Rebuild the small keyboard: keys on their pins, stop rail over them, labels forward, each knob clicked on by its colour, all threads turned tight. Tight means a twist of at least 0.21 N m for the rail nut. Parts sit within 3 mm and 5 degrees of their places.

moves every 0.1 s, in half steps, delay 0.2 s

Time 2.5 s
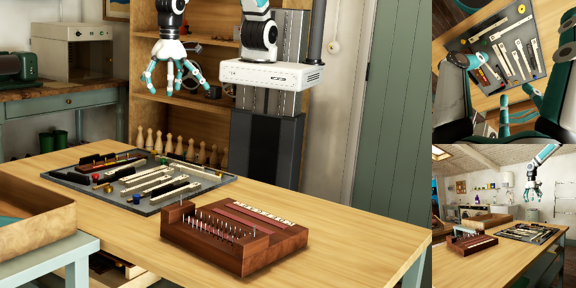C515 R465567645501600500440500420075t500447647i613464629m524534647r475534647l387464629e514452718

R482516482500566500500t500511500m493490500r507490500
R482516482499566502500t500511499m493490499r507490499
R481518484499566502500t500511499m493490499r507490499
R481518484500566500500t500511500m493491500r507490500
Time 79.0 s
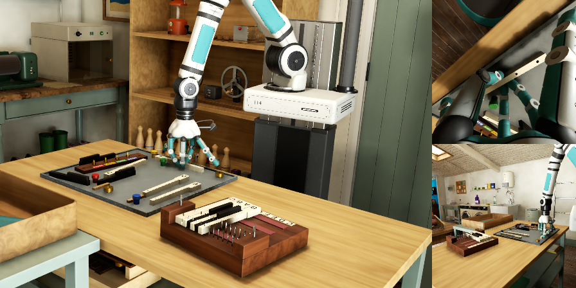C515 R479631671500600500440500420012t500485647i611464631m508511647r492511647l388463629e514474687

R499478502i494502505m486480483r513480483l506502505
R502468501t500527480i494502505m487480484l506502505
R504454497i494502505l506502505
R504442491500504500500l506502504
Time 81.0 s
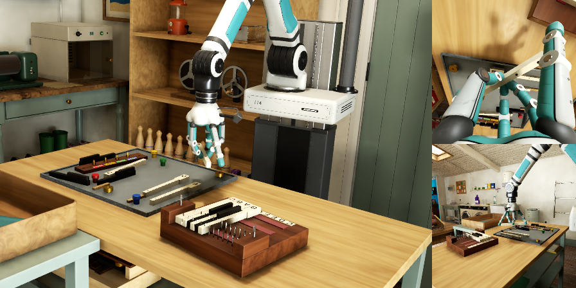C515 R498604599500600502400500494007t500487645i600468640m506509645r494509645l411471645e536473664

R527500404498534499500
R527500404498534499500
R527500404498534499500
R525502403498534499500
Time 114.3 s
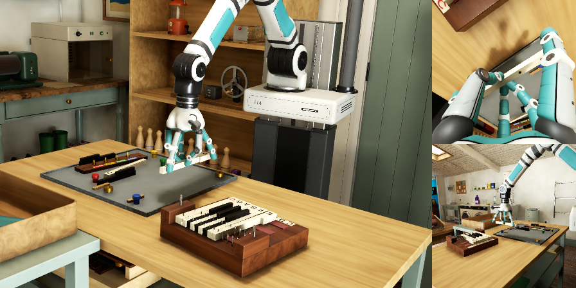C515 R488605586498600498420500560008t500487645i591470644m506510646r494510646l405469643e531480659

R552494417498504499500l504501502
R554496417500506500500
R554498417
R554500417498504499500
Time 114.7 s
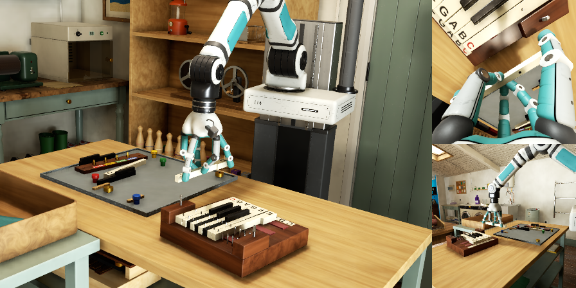C515 R499604567498600498422500563008t500487645i590470645m506510646r494510646l409471645e535486649

R552500417498506499500
R552502417
R552504417498504499500i499501500m489478483r511479484l501500500
R552506417499506497500
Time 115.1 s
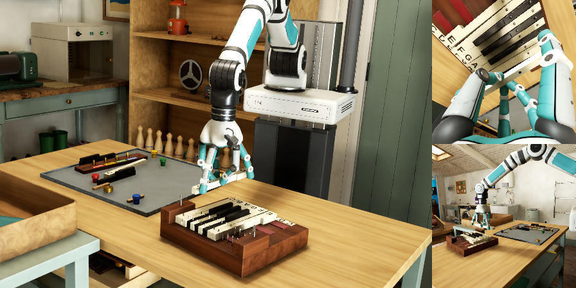C515 R510604551498600498424500565008t500487645i590470645m506510646r494510646l410471645e539496639

R551508420
R547514427498504499500
R543518434
R529524454498502499500
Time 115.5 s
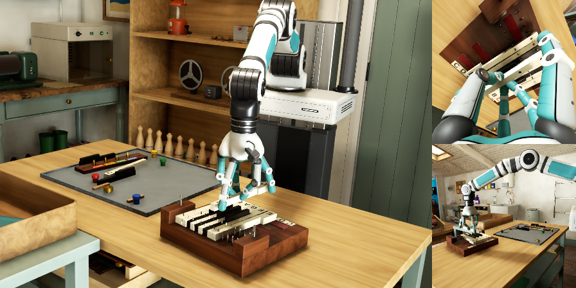C515 R522608531499600498427501568008t500487645i589471645m506510646r494510646l411471645e544513629

R516530477498502499500
R504522491r510478484
hold
hold
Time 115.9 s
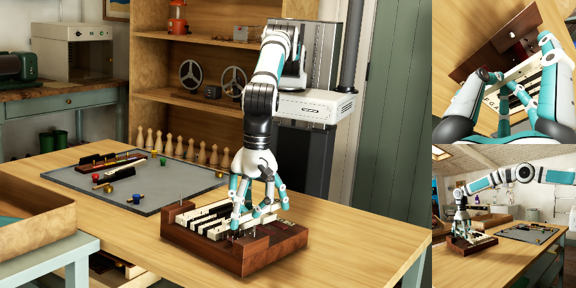C515 R526613525499600498427501569008t500487645i589471645m506510646r493510646l411471645e546526624

R500496504
hold
R501498503500502500500
R501502503501506503500m490477483
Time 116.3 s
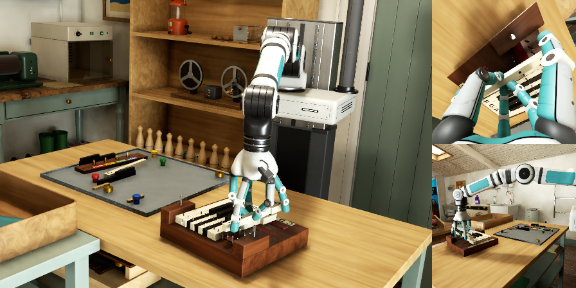C515 R526613525499600498427501569008t500487645i589471645m506510646r493509646l411471645e546526624

R501506503501508503500
R501508503
R499508502
R498508504
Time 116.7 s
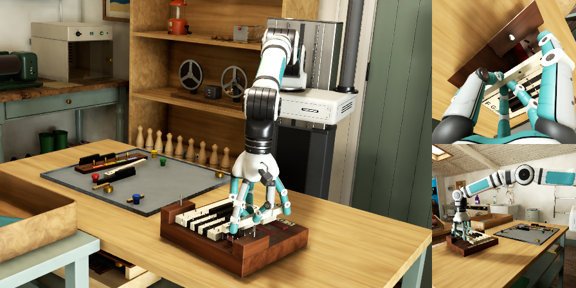C515 R526615525498600498430500572008t500487645i589471645m506509646r493509646l411471645e546528624

R500506504
R500504504
R500506504
R498508504500498500500m491477483r509478484
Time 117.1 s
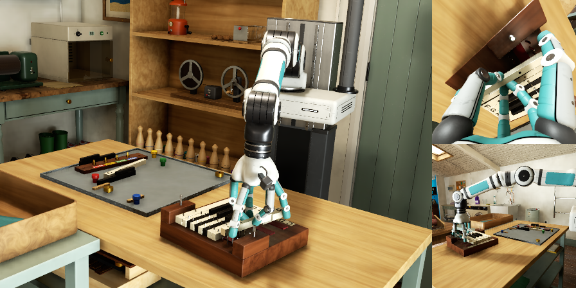C515 R526617525498600498430500572008t500487645i589471645m506509646r493509646l411471645e546529624

R498506504
R498502504500498500500
hold
hold
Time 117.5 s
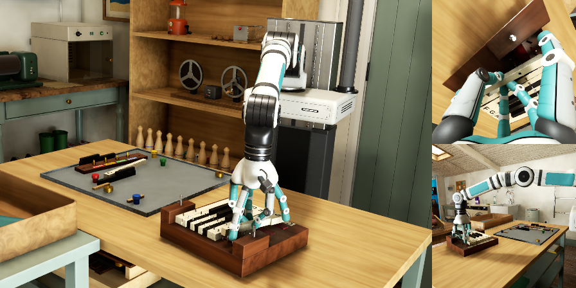C515 R526618525498600499429500571008t500487645i589471645m506509646r493509646l411471645e546530624

hold
hold
hold
R499496506
hold
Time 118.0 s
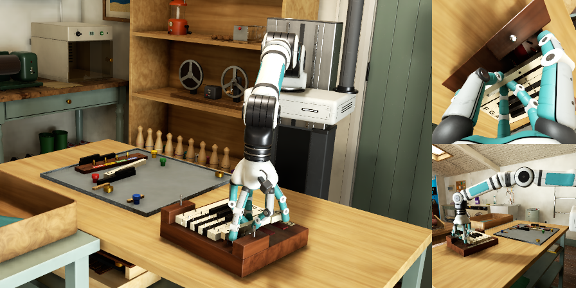C515 R526618525498600499429500571008t500487645i589471645m506509646r493509646l411471645e546530624

R500496504
hold
hold
R500498504t500519488m493485490r507485490
R500500504t500505498m499496498r501496498
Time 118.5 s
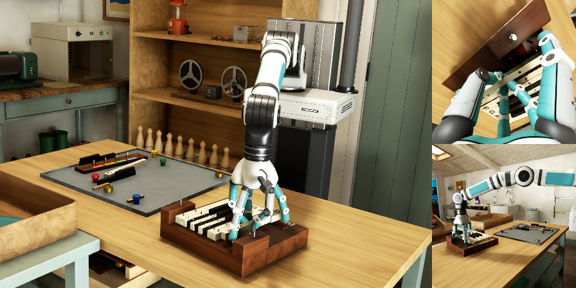C515 R526618525498600499429500571008t500487645i589471645m506509646r493509646l411471645e546529624

Rt500499500m500501500r499500500
Rr499501500
R500494504t500500499m500500499
R498488504t500500499m501500499r499500499
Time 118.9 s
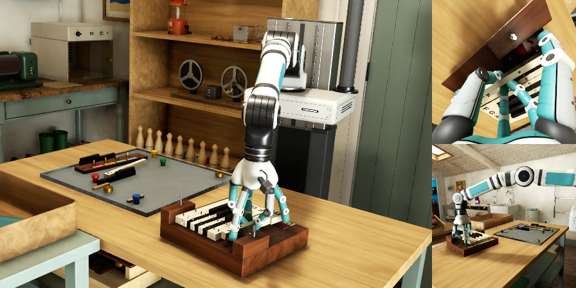C515 R526619526498600499429500571012t500484646i589471645m507511646r492511646l411471645e546529624

R499480502t500498499i502499499m502502499r498502499l498500499
R498472504m502502500
R491460513
R480452528i509497495m502502501r499502501l491497495
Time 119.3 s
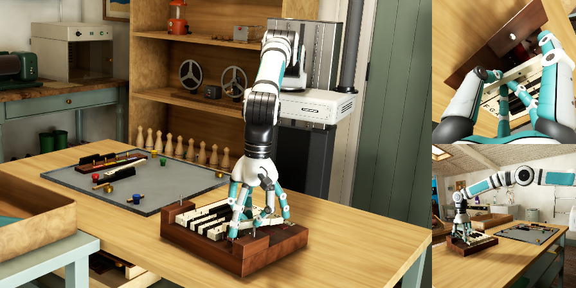C515 R526615525498600498429500571016t500483646i590471644m508512645r491512645l410471644e546528624

R459456551498498499500t500500501i515495491l485495491
R440470573i516495490l485495490
R428480583499496497500t500500501i514496490r499501501l487495490
R428486583i509497493l491497493
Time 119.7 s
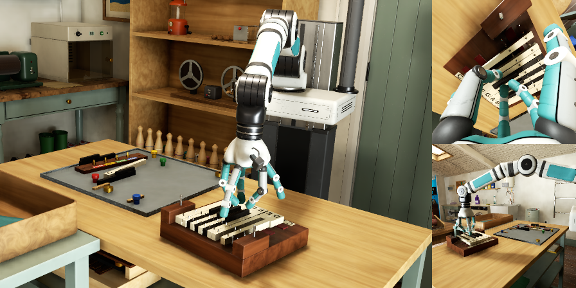C515 R515606538498600497428501570019t500482646i605466636m510514646r490514646l395466636e542510631

R430490584501498498500i506498495
R430492584501496498500t500499500l497499497
R428492583
R428494583500498500500l499500499
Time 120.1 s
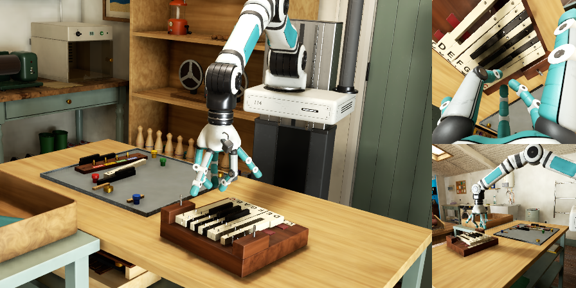C515 R502605553500600497427502568020t500482647i612464630m510514646r489514647l388464630e535496640

R430496584501496498500m501501501
R429496585499496497500
R428496583
R428498583500498500500
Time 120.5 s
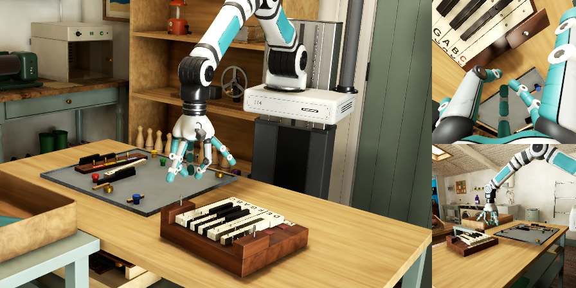C515 R484604574502600496425504566021t500481647i613464629m511515647r489514647l387464629e529489650

R430500584501496498500
R430498584501496498500
R430500584
R430502584500498500500
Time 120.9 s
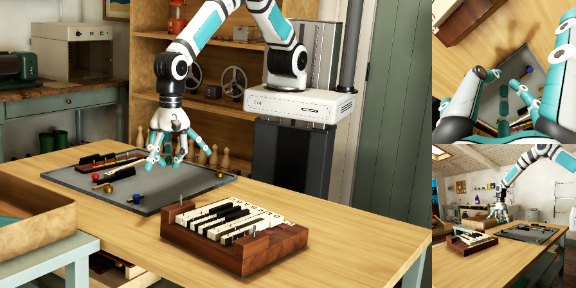C515 R471604589503600496423504564021t500481647i613464629m511515647r489514647l387464629e522485658

R430504584500496500500
R429506581501496498500
R429510581
R431514582500498500500
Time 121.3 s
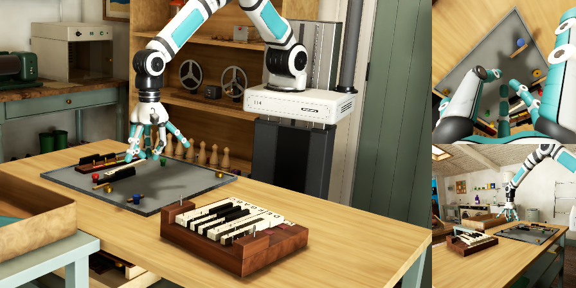C515 R453606609504600496422506562021t500481647i613464629m511515647r489514647l387464629e514484666

R433518581498496499500
R434524579
R440538573500498500500
R448548561500498500500
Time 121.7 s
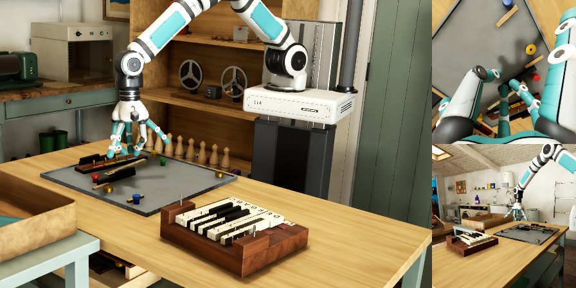C515 R440610625505600495421507561021t500481647i613464629m511515647r489514647l387464629e506487673

R468550538500498500500
R488544516
R499524506
hold
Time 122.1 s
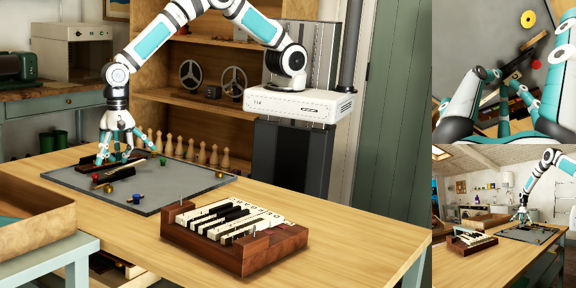C515 R432621634506600495420507560021t500481647i613464629m511515647r489514647l387464629e498495675

R502498501
hold
hold
hold
R503498499
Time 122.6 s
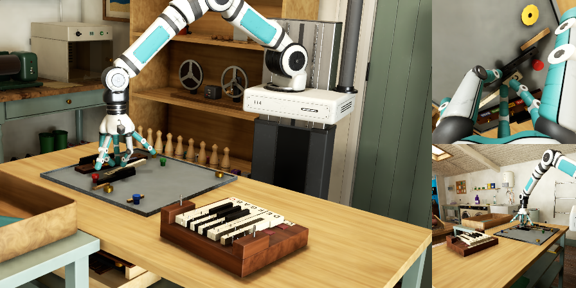C515 R431622634505600495420507560021t500481647i613464629m511515647r489514647l387464629e498495675

R505498498
hold
hold
hold
R506508505506500505500
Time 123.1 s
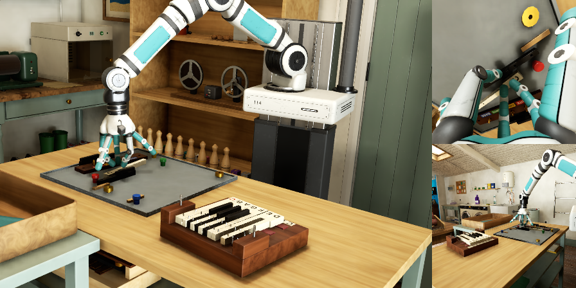C515 R432622633505600495420507560021t500481647i613464629m511515647r489514647l387464629e498495674

R509520509510498512500
R508524506
R503524504
R501516503
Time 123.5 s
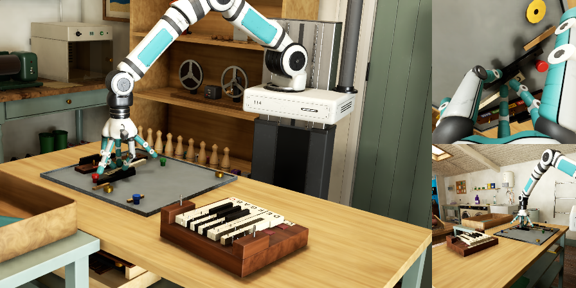C515 R433626635500600500419500559021t500481647i613464629m511515647r489514647l387464629e499495673

hold
hold
R502500501t500502500m499498500r501499500
Rt500505500m497495500r503496500
R500500500
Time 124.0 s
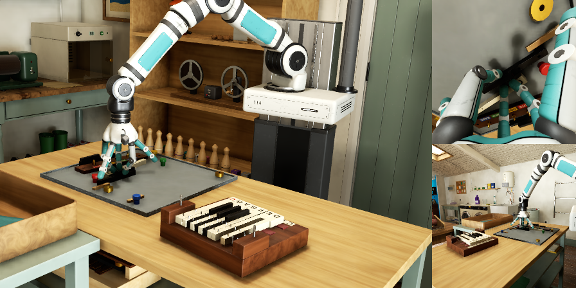C515 R433628635500600500419500559020t500482647i613464629m511515647r489514647l387464629e498497672

Rt500505500m496495500r503496500
Rt500505500m496495500r503495500
Rt500500499m499499499r503495500
R504494502t500506496m496494496r504495496l501500501
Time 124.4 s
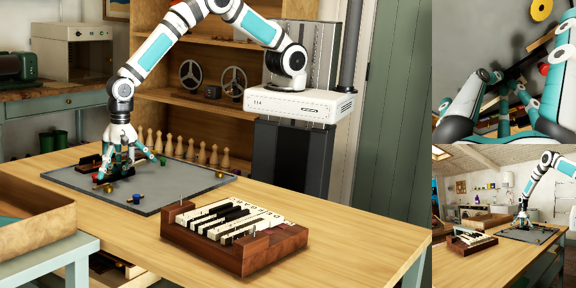C515 R433628635500600500419500559010t500486648i613464629m507510648r492511648l387464629e498497672

R504488502t500518488i497501503m490486489r509487489l505501504
R502476501t500528480i494502505m485480482r514481482l506502505
R502466501t500529478i494502505m485478481r515480481l506502505
R504450497t500528479i494502505l506502505
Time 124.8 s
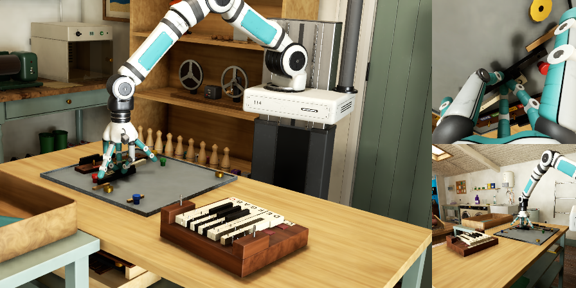C515 R433626635500600500419500559007t500488646i610464632m506509646r494509646l391464632e499495673

R509438491i494502505r514480482l506502505
R528430471i494502505l506502504
R545432449500502500500i494502504l506502504
R560446433l506502504
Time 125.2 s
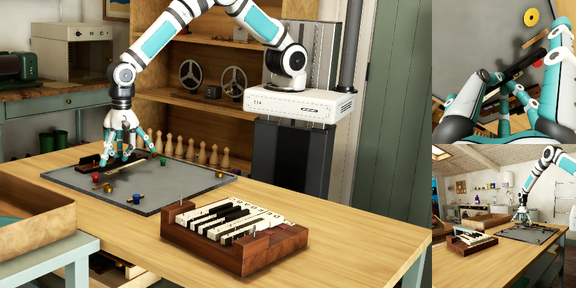C515 R437612630500600500419500559006t500488646i602467638m506509646r494509646l399467638e504488674

R566460425500502500500l507502504
R568472422500504500500i496501503l507502504
R568478422i494502503m487478482l507502504
R569484423501502498500i496501503l506502503
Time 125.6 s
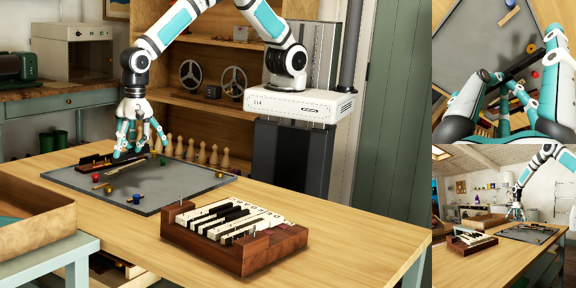C515 R451604613500600500421500561006t500488646i598468641m506509646r494509646l406469643e514483669

R570486421499502497500i499500500
R570490421498504499500i499500500r513479483
R568492420i504499498
R568496420500502500500
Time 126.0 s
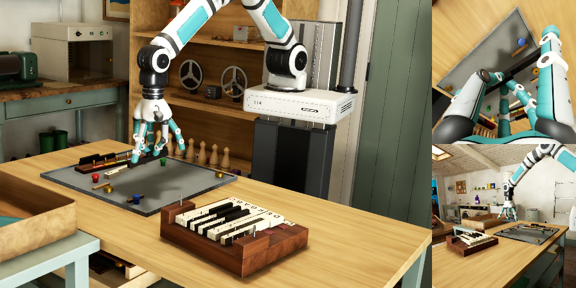C515 R466601595500600500422500563006t500488646i592470645m506509646r494509646l411471645e521483662

R570498421
R569498423498502499500
R568496422498504499500
R568498422
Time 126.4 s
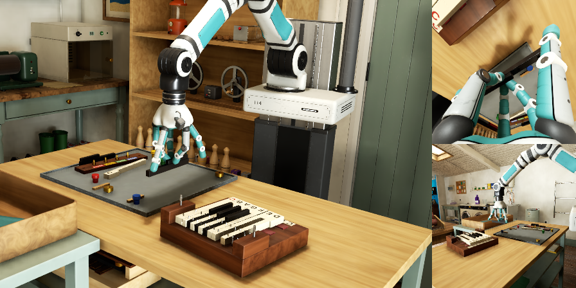C515 R481601577500600500423500564006t500488646i598468641m506509646r494509646l411471645e527486653

R568500420498502499500
R568502420498504499500
R568502422
R569502423498502499500
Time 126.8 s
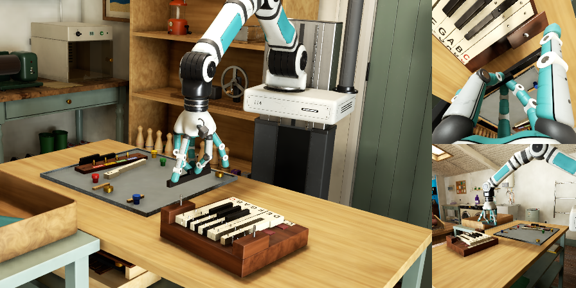C515 R497602559500600500425500566006t500488646i598468641m506509646r494509646l411471645e533493644

R569504423499502497500m488477482r512478482
R568506422
R566510421498502499500
R564514425498504499500
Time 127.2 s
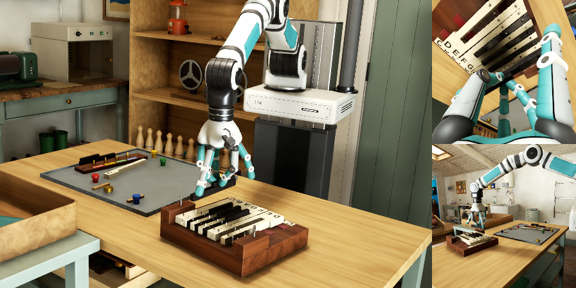C515 R512603541501600501426501567006t500488646i598468641m506509646r494509646l411471645e539504634

R560520433
R540528455
R520530478
R505518494
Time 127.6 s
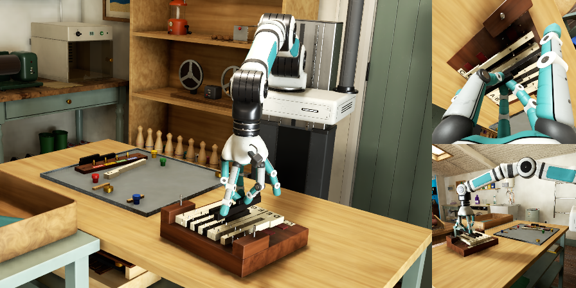C515 R523608529502600501427501568006t500488646i598468641m506509646r494509646l411471645e544522626

hold
hold
hold
hold
hold
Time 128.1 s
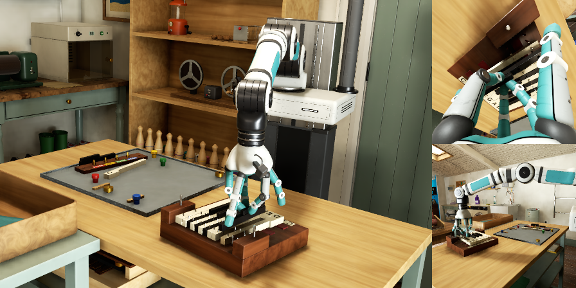C515 R523611528502600500427501568006t500488646i598468641m506509646r494509646l411471645e544525625

R497498505
R496496507
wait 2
Rm489477482
hold
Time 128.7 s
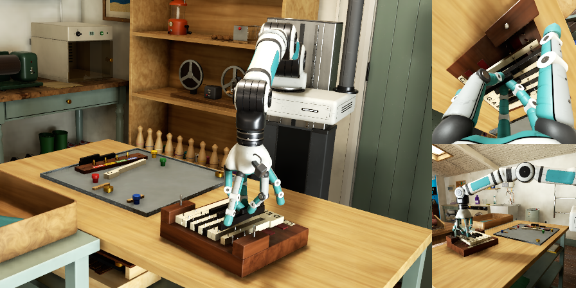C515 R523610528502600500427501568006t500488646i598468641m506509646r494509646l411471645e544524625

R501500503499502502500
R501504503497506505500
R501506503496506507500
R501506503
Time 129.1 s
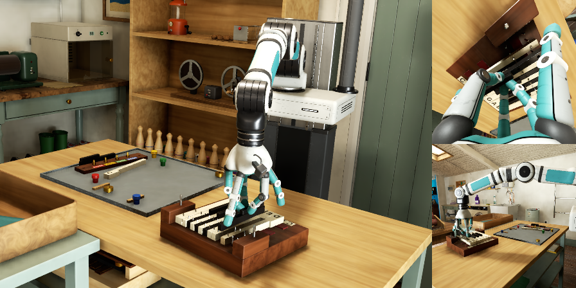C515 R523611528500600499428500570006t500488646i598468641m506508646r494509646l411471645e544523625

R500506504
R498506504
R498506504
R498508504
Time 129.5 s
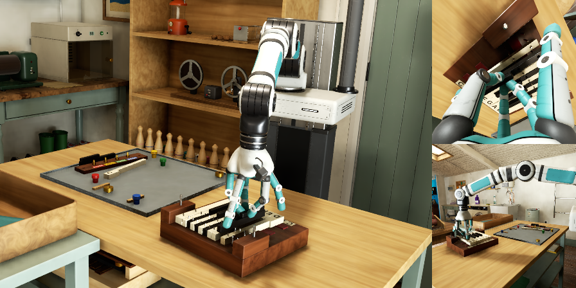C515 R523613528498600498429500571006t500488646i598468641m506508646r494509646l411471645e545523625

R499508502m490476482r511477482
R499508502
R501506503
R501506503
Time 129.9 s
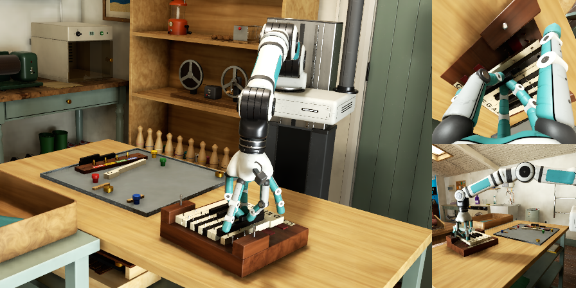C515 R523616528498600499429500571006t500488646i598468641m506508646r494508646l411471645e545524625

R498506504
R498506504
R498506504
hold
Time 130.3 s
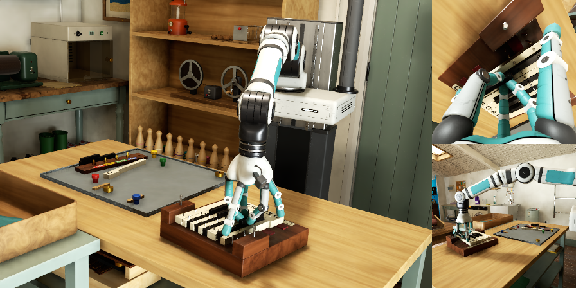C515 R523617528498600498429500571006t500488646i598468641m506508646r494508646l411471645e545525625

hold
R501500503t500525482m489480485r511480484
Rt500512493i501500500m496490494r505490494
Rt500499500m500499500r500499500
Rm501500500r500501500
R498498504m501501500r499501500
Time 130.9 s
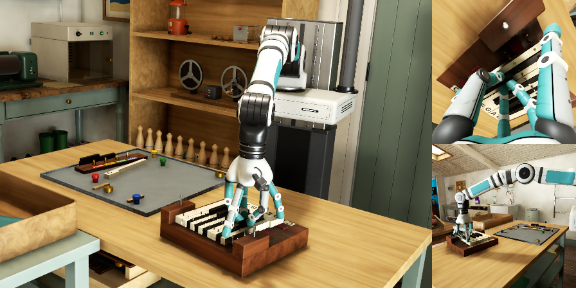C515 R523618528498600498429500571007t500487646i598468641m506509646r494509646l411471645e545526625

R498492504t500500499i499500501
R500484504t500499499m501501499r499501499
R500472504t500497499i499500501m502503499r498503499
R494460513500492500500
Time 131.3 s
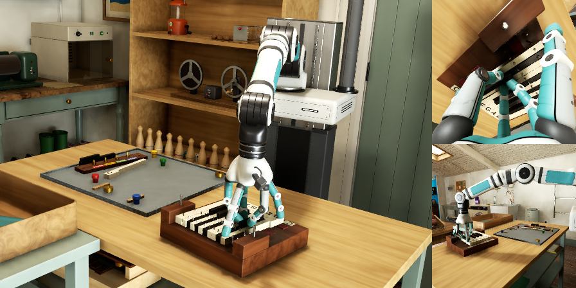C515 R523617528498600499429500571011t500485646i598468641m508510647r493510646l411471645e545525625

R483452525500482500500t500498500i501500499r498503500l498500499
R466458550498464499500i507498495m502502501r498502501l488496493
R450470574498446499500t500500501i508497494m501502501l487496492
R442480585498438499500i514495489r499501501l487496492
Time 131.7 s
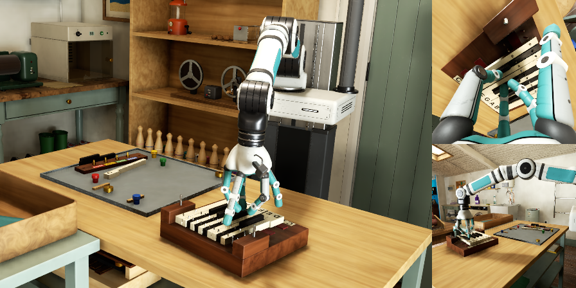C515 R519608533498600498419500559018t500482646i597469642m510513646r490513646l408470644e543513629

R442486585499436497500t500500501i510497492l489496492
R441490584499436497500i507498494l492497494
R441490584499436497500i504499496l493498494
R442492585499436497500i503499497l495498496
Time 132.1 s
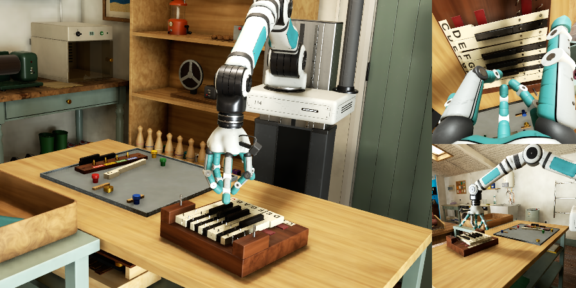C515 R507605551501600496401502515019t500482647i609465633m510514647r490514646l394465634e537496640

R441494584501436498500i503499497l496499497
R441496584502436496500
R441496583502436496500l499500499
R441496584501436498500
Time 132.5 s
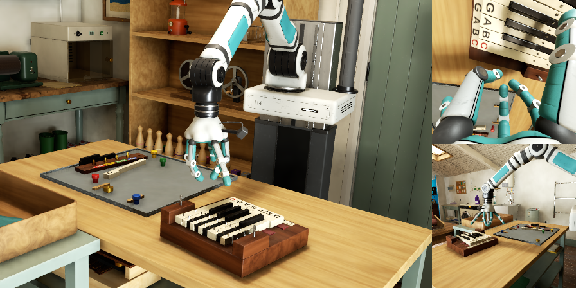C515 R494604570505600497406504467019t500482647i612464630m510514647r490514646l388464630e531488649

R442496585501434498500
R443496583502434496500
R441498583504436497500
R443500583504436497500
